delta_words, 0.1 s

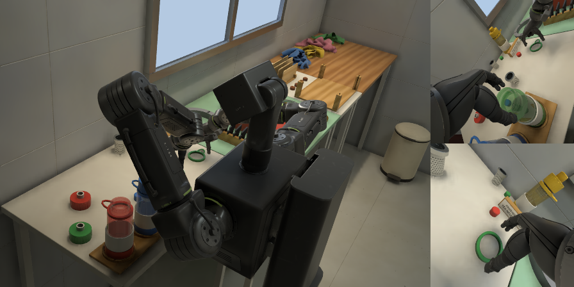R 50 894 1441, 0 100 0, -93 0 36, 78, tips 13 -6 104, 20 84 105, 5 85 105, -8 34 55, -17 33 50. L -24 753 1115, 1 100 0, 48 0 -88, 60, tips 12 -3 105, 20 -75 105, 5 -75 105, -8 -34 54, -18 -33 49. Base. Camera 1736, 7 51 86, 99 -13 0

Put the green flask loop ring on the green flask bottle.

R left 1 down 16 near 2 open 1t500500500i500501500m500501500r500500500l500500500 L left 3 up 44 away 8 cw 5 open 1t500500500i500500500m500500500r500501501l500500500 B500500500
